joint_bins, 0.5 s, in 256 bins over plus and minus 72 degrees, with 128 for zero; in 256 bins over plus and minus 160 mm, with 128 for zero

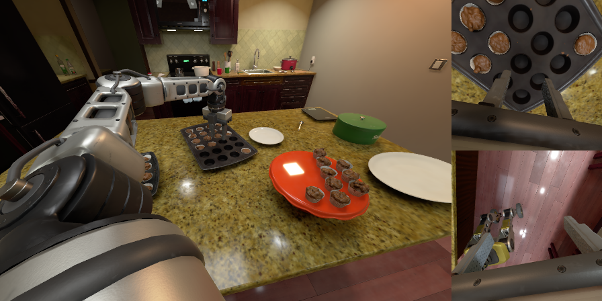R joints 10 136 15 98 140 -104 17, 299 -356 396, 0 0 -100, 0 -100 0, 110. L joints 114 72 -120 75 -83 83 19, 449 525 111, 5 2 -100, 32 -95 0, 50. Torso joints 464. Base. Head 49 35. Camera 97 67 440, 53 62 -58, 76 -65 0

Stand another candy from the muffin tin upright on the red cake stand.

128 128 128 128 128 128 128 255 118 135 128 108 131 125 96 115 128 128 128 128 128 128
